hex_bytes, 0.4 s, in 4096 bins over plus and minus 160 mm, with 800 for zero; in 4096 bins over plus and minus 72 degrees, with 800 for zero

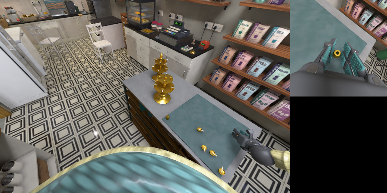R 627 716 309, 29 62 73, 93 0 -37, 26. Base. Camera 1643, 0 74 67, 100 0 0

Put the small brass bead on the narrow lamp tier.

A8246976C800800800D23800800800
